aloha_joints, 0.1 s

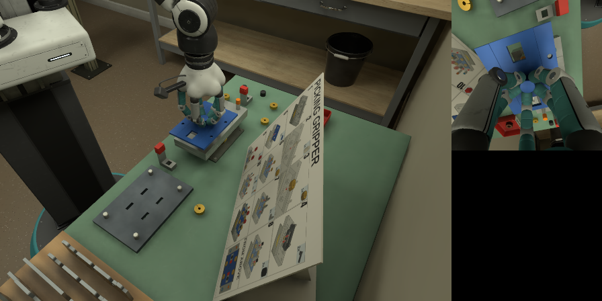R joints -42 34 103 0 43 -87, 461 355 144, 0 -1 -100, -63 78 -1, 17, tips 0 -16 147, 17 -6 147, 10 14 146, -9 13 147, -15 -5 146. Torso joints 775. Base. Camera 961 76 636, -56 38 -73, 58 82 -2
[-0.725, 0.587, 1.799, -0.008, 0.757, -1.520, 0.11, 0.000, -0.016, 0.147, 0.017, -0.006, 0.147, 0.010, 0.014, 0.146, -0.009, 0.013, 0.147, -0.015, -0.005, 0.146, 0.775, 0.000, 0.000, 0.000]

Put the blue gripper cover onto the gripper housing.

[-0.809, 0.609, 1.796, 0.001, 0.739, -1.444, 0.02, 0.000, 0.000, 0.137, -0.006, 0.002, 0.132, -0.003, -0.005, 0.132, 0.005, -0.006, 0.132, 0.006, 0.000, 0.132, 0.775, 0.000, 0.000, 0.000]
